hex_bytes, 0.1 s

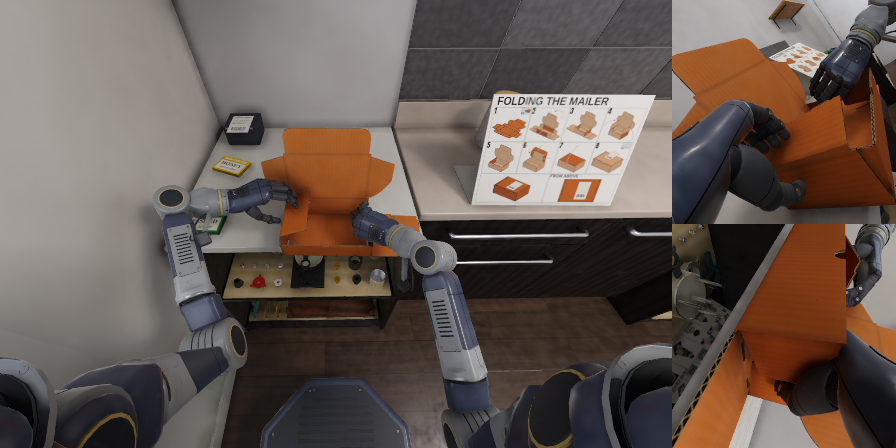R 80 511 439, 2 45 89, -100 -8 6, 0, tips 14 46 121, 21 57 127, 2 56 127, -11 40 118, -28 50 109. L -131 473 425, 57 79 23, -73 62 -29, 50, tips 15 -15 124, 21 -81 125, 4 -79 125, -12 -79 122, -28 -81 109. Base. Camera 554, 0 78 63, 100 0 0

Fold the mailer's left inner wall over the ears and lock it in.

800800800800800800FFF80080080080080080080080080080080080080080080080B7F6825780787834B868017F380180980D8017FF80D80180081080180080F800800800800
